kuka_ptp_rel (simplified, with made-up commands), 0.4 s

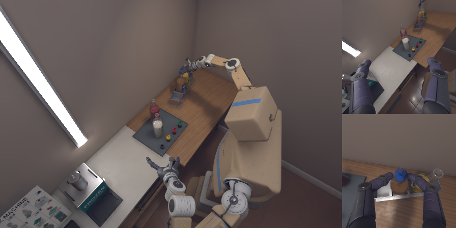R joints 96 70 -124 51 -17 16 -169, 531 -704 290, 73 -13 -67, -18 -98 -1, 30, tips 0 -21 144, 0 26 147. L joints 71 61 -30 141 -71 4 -169, 369 160 488, 48 -70 -53, -87 -43 -23, 126, tips 0 75 146, 0 -74 147. Torso joints 683. Base. Camera 197 542 1397, 20 -57 -80, -95 -32 0

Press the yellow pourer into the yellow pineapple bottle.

R: PTP_REL {A1 7.27, A2 2.95, A3 -0.01, A4 6.69, A5 -6.97, A6 -5.85, A7 -1.06}
R: GRIP(60.8)
R: SET_thumb({thumb_x 0.0, thumb_y -9.1, thumb_z 1.5})
R: SET_index({index_x 0.0, index_y 8.0, index_z 0.3})
L: PTP_REL {A1 0.06, A2 -0.05, A3 -0.02, A4 0.04, A5 -0.04, A6 -0.03, A7 0.08}
